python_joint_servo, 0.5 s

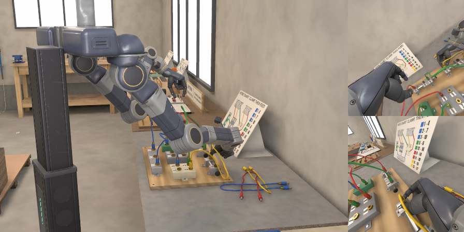R joints 9 42 -39 38 83 -49 -13, 595 17 930, -28 70 -66, 95 30 -9, 0, tips 12 36 125, 17 57 126, 7 45 63, -10 43 56, -22 42 50. L joints -10 45 33 99 8 -106 -42, 550 226 1172, 13 -6 -99, -90 42 -14, 14, tips 15 -27 124, 15 -68 126, 7 -44 74, -10 -41 65, -21 -39 59. Torso joints 741. Base. Camera -430 -1286 1524, 52 82 -25, 85 -53 -1
right.servo_j([0.166, 0.734, -0.689, 0.663, 1.444, -0.856, -0.228])
right.gripper.move(0.000)
right.move_thumb(0.012, 0.036, 0.125)
right.move_index(0.017, 0.057, 0.126)
right.move_middle(0.007, 0.045, 0.063)
right.move_ring(-0.010, 0.043, 0.056)
right.move_little(-0.022, 0.042, 0.050)
left.servo_j([-0.179, 0.793, 0.581, 1.732, 0.145, -1.849, -0.731])
left.gripper.move(0.014)
left.move_thumb(0.015, -0.027, 0.124)
left.move_index(0.015, -0.068, 0.126)
left.move_middle(0.007, -0.044, 0.074)
left.move_ring(-0.010, -0.041, 0.065)
left.move_little(-0.021, -0.039, 0.059)
torso.move(0.741)
base.move(0.000, 0.000, 0.000)

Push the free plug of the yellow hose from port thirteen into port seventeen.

right.servo_j([0.184, 0.727, -0.754, 0.750, 1.318, -0.824, -0.104])
right.move_thumb(0.018, 0.065, 0.112)
right.move_index(0.021, 0.030, 0.113)
right.move_middle(0.007, 0.045, 0.065)
right.move_ring(-0.010, 0.042, 0.058)
right.move_little(-0.021, 0.041, 0.052)
left.servo_j([-0.178, 0.796, 0.581, 1.731, 0.144, -1.850, -0.730])
